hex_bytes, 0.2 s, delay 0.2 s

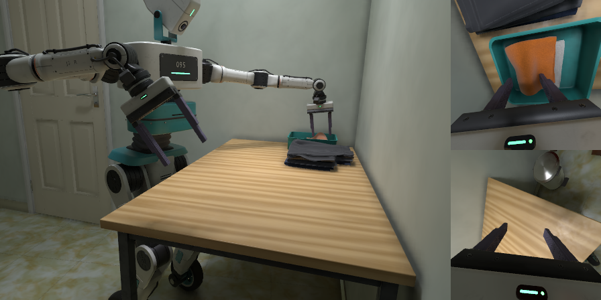R -99 160 712, 56 83 -4, -83 56 6, 100. L 518 256 1579, 17 98 9, -94 14 31, 74. Base. Camera 1120, 0 22 98, 100 -2 0

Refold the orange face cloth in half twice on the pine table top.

80080080080080080037480C80E8628008008006BE800800800
